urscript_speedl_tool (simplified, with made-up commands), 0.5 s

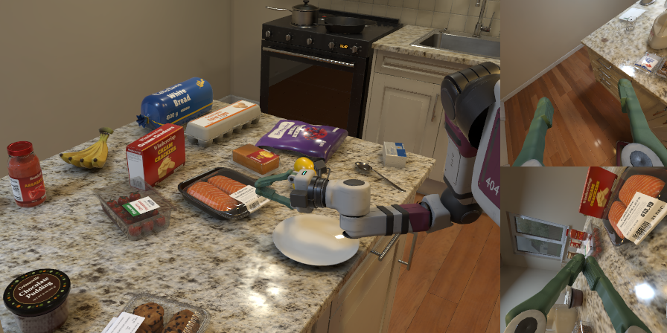R 37 568 974, -90 15 41, 14 99 -6, 0. L 254 253 277, -70 57 -43, -49 4 87, 100. Camera 709, 1 47 88, 100 -2 0

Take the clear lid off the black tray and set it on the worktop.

right: speedl(in_tool([0.069, 0.098, 0.021, -0.24, 0.31, 0.09]), a=5)
right: rq_move(147)
left: speedl(in_tool([0.000, 0.000, 0.000, 0.00, 0.00, 0.00]), a=5)
left: rq_move(0)
